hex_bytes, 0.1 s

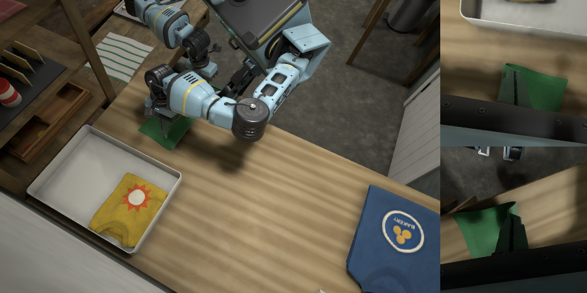R -19 887 723, 14 99 -7, 83 -15 -54, 3. L -159 884 519, -3 94 -34, -85 16 50, 2. Base. Camera 991, 4 89 46, 100 -4 0

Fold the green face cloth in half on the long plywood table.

80278B8017B4810803FFF7F687B7FE84C80D7F5FFF800800800
